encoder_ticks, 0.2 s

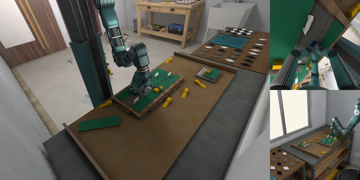R joints 46 23 105 5 -113 165, 327 -266 61, -36 20 -91, -80 43 41, 1, tips 0 -11 153, 7 4 152, -7 4 152. Torso joints 635. Base. Camera 521 -842 563, -26 72 -64, 96 28 -7
2569,2305,3245,2109,768,3929,1,0,-11,153,7,4,152,-7,4,152,635,0,0,2048

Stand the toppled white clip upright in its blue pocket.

2569,2305,3244,2110,769,3928,0,0,-5,150,4,0,150,-3,-1,150,635,0,0,2048
